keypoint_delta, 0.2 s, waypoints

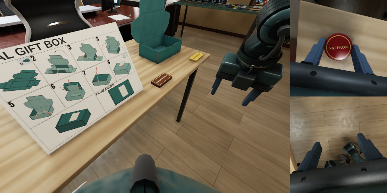R 250 256 269, 12 98 16, 82 -1 -57, 74. L -716 366 341, -21 96 18, 68 1 74, 54. Base. Head 0 44. Camera 396, 0 69 72, 100 0 0

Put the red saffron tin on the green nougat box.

R500500500499499500499499501 L530480510495500495505500505 B501500500 E501500
